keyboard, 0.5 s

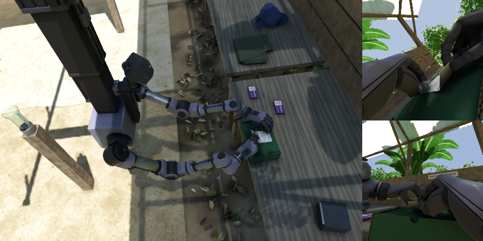R 266 1245 758, 48 34 81, 62 -78 -5, 0, tips 15 43 123, 21 54 125, 5 54 125, -12 43 56, -28 40 51. L 350 1252 794, 57 66 -49, -49 76 43, 6, tips 15 -39 123, 22 -60 125, 5 -60 125, -12 -60 121, -31 -61 109. Base. Camera 1346, -9 81 58, 99 11 0

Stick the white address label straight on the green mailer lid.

L> a29 r10 s5 e11 z6
